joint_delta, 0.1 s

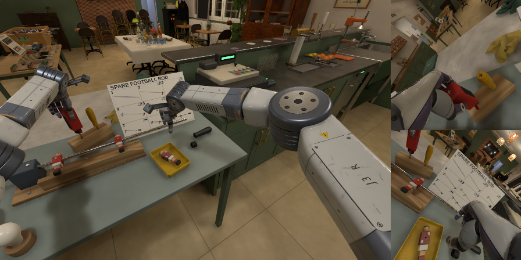R joints 99 -4 -110 54 88 -42 33, 695 143 177, 6 4 -100, 84 54 7, 30, tips 15 16 125, 15 78 126, 6 43 74, -10 40 66, -21 39 60. L joints 83 41 -61 37 37 -74 44, 721 578 202, -4 7 -100, -63 -78 -3, 35, tips 22 -22 124, 21 -74 126, 5 -71 125, -12 -66 122, -27 -88 110. Torso joints 722. Base. Head 2 38. Camera 137 4 596, 79 3 -62, 4 -100 0

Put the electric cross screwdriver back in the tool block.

R501502499504499501503499t500500500i500500499m500500499r500500499l500500500 L488504502508499506507485t502461484i500526492m501511497r500500500l500500500 B500500500
